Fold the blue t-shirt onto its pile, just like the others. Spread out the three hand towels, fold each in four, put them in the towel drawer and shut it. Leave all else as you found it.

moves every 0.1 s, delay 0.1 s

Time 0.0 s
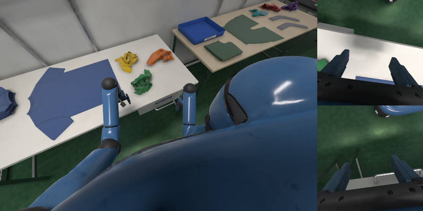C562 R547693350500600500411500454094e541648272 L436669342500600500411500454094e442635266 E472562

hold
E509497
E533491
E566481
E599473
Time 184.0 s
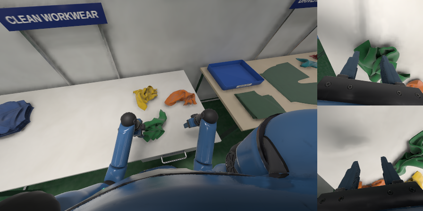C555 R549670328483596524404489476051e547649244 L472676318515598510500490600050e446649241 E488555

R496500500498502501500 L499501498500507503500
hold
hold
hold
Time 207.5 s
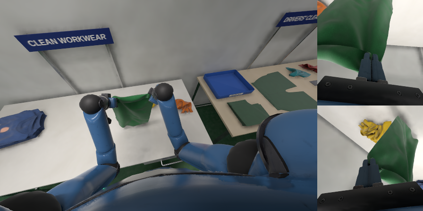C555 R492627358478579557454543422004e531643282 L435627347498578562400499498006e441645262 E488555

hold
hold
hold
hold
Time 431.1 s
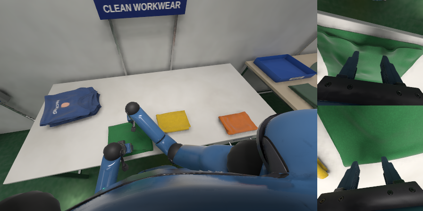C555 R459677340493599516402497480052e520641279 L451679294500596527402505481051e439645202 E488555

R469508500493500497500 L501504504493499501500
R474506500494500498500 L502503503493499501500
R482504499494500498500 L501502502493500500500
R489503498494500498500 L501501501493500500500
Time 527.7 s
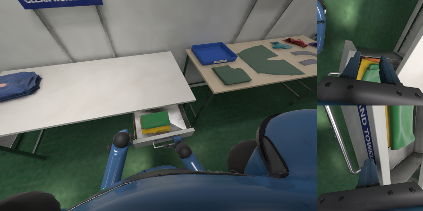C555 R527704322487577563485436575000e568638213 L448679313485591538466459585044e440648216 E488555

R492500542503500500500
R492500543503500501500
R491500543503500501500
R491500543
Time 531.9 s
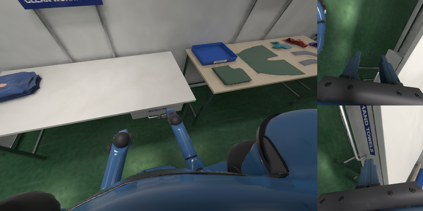C555 R517691369486568572487427567000e550650251 L448679313485591538466459585044e440648216 E488555

R504483473492500499533
R504484475492500499500
R503487477491500498540
R502491483491500498528
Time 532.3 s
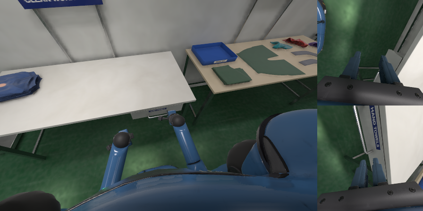C555 R519682356487577562485437576024e552649245 L448679313485591538466459585044e440648216 E488555

R501495489493500498500
R500497495496500499500
hold
R500500500499500500500
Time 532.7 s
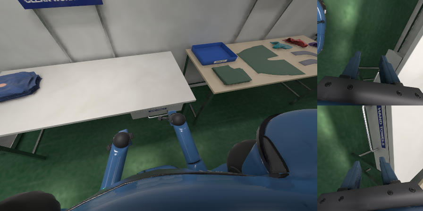C555 R520680352489582555484443581044e552649246 L448679313485591538466459585044e440648216 E488555

hold
hold
E502499
E518496
E547490
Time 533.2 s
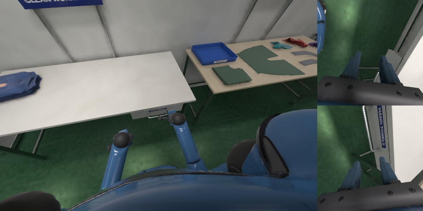C555 R520680352489583555484444581044e552649246 L448679313485591538467459585044e440648216 E488555

E580483
E608477
E623474
E622474
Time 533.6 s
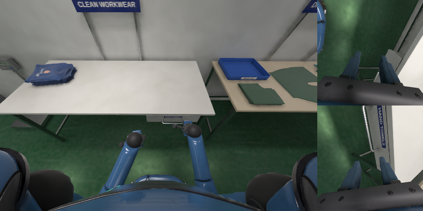C551 R553681340505583556508444583044e554651229 L473681323496591540492459591044e438649232 E504551

E604478
E573485
hold
hold
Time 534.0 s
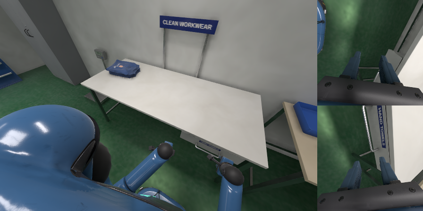C546 R598683301530583547545444570044e548653202 L519683322515591538534459585044e446652258 E532546

hold
hold
hold
hold
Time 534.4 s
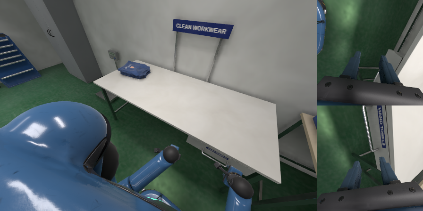C545 R602684295532583545549444567044e546653199 L524683321517591537539459582044e448652260 E535545

hold
hold
hold
hold
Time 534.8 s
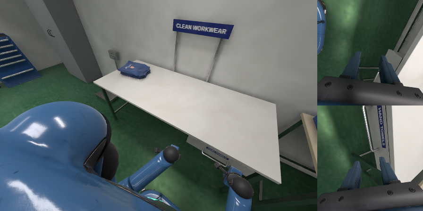C545 R602684295533583545549444567044e546653199 L524683321517591537539459582044e448652261 E535545

hold
hold
hold
hold
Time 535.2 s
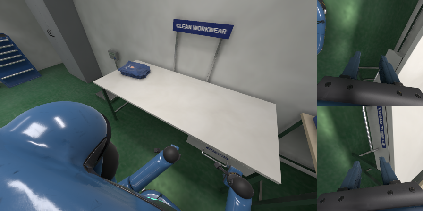C545 R602684295533583545549444567044e546653199 L524683321517591537539459582044e448652261 E535545

done
